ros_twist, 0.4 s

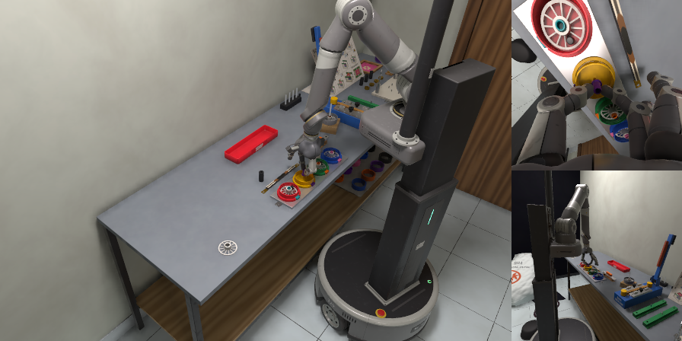R 259 320 877, 9 -2 -100, 97 -21 10, 9, tips 0 -16 175, 30 94 176, 0 16 177, -30 99 175. Base. Camera -777 1211 1949, 66 -41 -62, -53 -85 0

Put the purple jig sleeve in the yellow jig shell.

twist: {linear: {x: -0.002, y: 0.001, z: -0.023}, angular: {x: 0.00, y: 0.02, z: 0.00}}
gripper: {position: 0.000}
thumb: {thumb_x: 0.000, thumb_y: 0.000, thumb_z: 0.000}
index: {index_x: 0.000, index_y: 0.000, index_z: 0.000}
middle: {middle_x: 0.000, middle_y: 0.000, middle_z: 0.000}
ring: {ring_x: 0.000, ring_y: 0.000, ring_z: 0.000}
cmd_vel: {linear: {x: 0.000, y: 0.000}, angular: {z: 0.000}}
